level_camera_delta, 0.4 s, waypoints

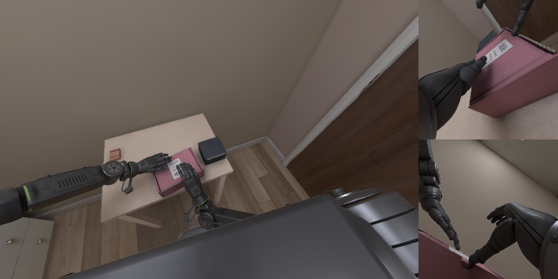R -117 558 232, -55 22 80, -9 -97 21, 79, tips 14 -11 103, 18 81 106, 3 80 106, -11 81 102, -23 80 89. L -248 635 273, 16 98 13, -76 20 -61, 22, tips 46 -87 62, 23 -118 84, 6 -126 88, -15 -121 80, -34 -105 70. Base. Head -15 54. Camera 1472, 0 81 59, 100 0 0

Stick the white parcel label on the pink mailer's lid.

R556476498500500500498t498504501i500499500m500500500r500500500l501500500 L511475473498499501502t500500500i499498498m497498498r500499502l500500500
